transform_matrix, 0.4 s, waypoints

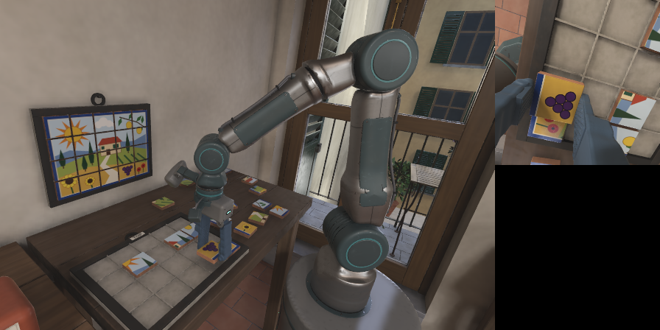R 353 186 911, 5 -1 -100, 100 -4 5, 55. Base. Camera 27 610 1332, 44 -83 -35, -86 -50 10
matrix: 0.039 0.998 0.049 0.353 0.999 -0.038 -0.012 0.186 -0.010 0.050 -0.999 0.911; gripper: 0.055
base: 0.000 0.000 0.000

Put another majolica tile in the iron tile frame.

matrix: 0.047 0.998 0.047 0.352 0.999 -0.047 -0.008 0.191 -0.006 0.047 -0.999 0.909; gripper: 0.049
